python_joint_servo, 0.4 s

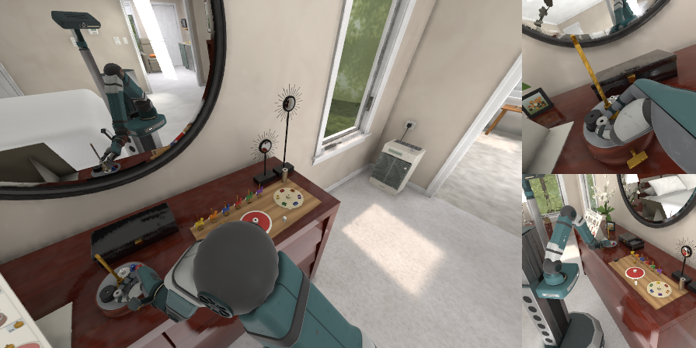R joints -67 34 123 -46 74, 261 581 65, -27 86 -44, 95 30 0, 7, tips 15 32 124, 15 62 125, 7 45 63. Torso joints 489. Base. Camera 27 173 675, 80 0 -60, 0 -100 0
arm.servo_j([-1.177, 0.586, 2.150, -0.808, 1.285])
arm.gripper.move(0.007)
arm.move_thumb(0.015, 0.032, 0.124)
arm.move_index(0.015, 0.062, 0.125)
arm.move_middle(0.007, 0.045, 0.063)
torso.move(0.489)
base.move(0.000, 0.000, 0.000)

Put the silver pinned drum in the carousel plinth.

arm.servo_j([-1.178, 0.592, 2.148, -0.812, 1.286])
arm.gripper.move(0.000)
arm.move_thumb(0.016, 0.035, 0.123)
arm.move_index(0.016, 0.059, 0.124)
